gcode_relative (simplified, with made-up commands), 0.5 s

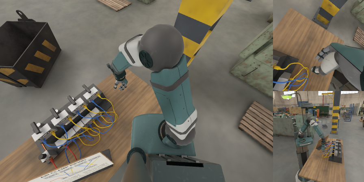R 357 332 1146, -34 50 -80, 44 -67 -60, 29, tips 15 25 124, 21 69 125, 4 69 126. Base. Head 3 63. Camera 3 176 1812, 45 2 -89, 5 -100 0

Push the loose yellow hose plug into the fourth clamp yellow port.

G91 G1 X7.1 Y-54.7 Z37.7 A0.0 B0.2 C-6.5 S28.5
